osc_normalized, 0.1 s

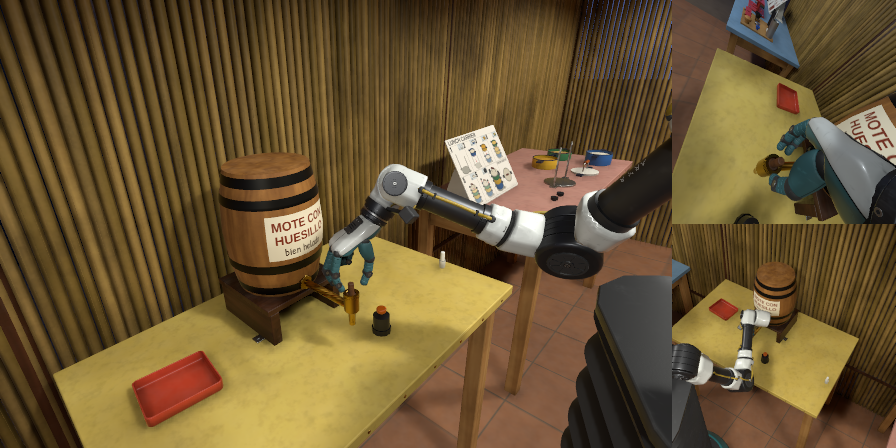R 504 -327 186, 0 0 -100, 83 57 0, 36, tips 15 20 124, 24 71 126, 6 72 125, -10 40 66, -21 39 59. Base. Camera 288 333 621, 32 -86 -40, -94 -33 -5

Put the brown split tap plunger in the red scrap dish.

[0.000, 0.000, 0.000, 0.000, 0.000, 0.000, 0.43, 0.000, 0.007, 0.000, 0.000, -0.012, 0.000, 0.000, -0.009, 0.000, 0.000, 0.000, 0.000, 0.000, 0.000, 0.000, 0.000, 0.000, 0.000]
